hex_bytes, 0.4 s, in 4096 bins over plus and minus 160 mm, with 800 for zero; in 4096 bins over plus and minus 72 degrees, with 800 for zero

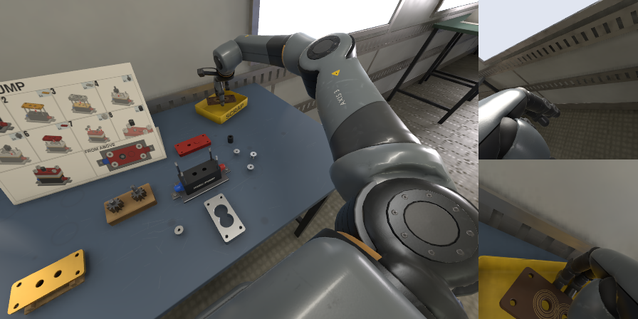R -79 401 715, 0 100 -1, -22 1 98, 53, tips 17 12 124, 27 81 125, 6 82 125, -13 42 57. L -620 273 -151, -1 100 0, 97 1 -23, 96, tips 17 13 122, 29 -106 123, 6 -107 125, -18 -107 121. Base. Camera 1284, 0 74 67, 100 0 0

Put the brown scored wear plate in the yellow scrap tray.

80782180C7F97FE7F99B0800800800800800800800800800800800800800800800800800800000800800800800800800800800800800800800800800800
